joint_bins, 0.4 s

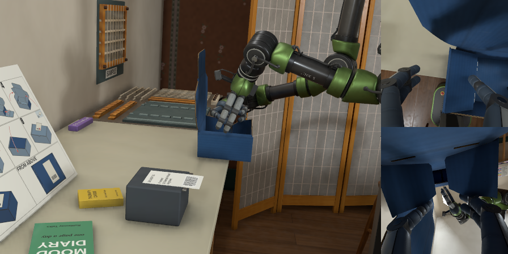R joints 19 -3 74 89 -71 164, 448 -104 886, -5 100 -8, -99 -4 10, 52, tips 0 -32 147, 12 37 150, -12 38 147. L joints -9 -13 121 32 -82 96, 449 122 915, 36 8 -93, 4 -100 -7, 93, tips 0 55 146, 12 -54 147, -12 -54 147. Torso joints 692. Base. Camera 377 1386 1209, 13 -96 -24, -99 -14 6

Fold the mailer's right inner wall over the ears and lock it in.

128 128 128 128 128 128 105 128 128 128 128 128 128 128 128 128 115 132 106 123 150 129 244 128 131 128 128 125 128 128 125 128 128 128 128 128
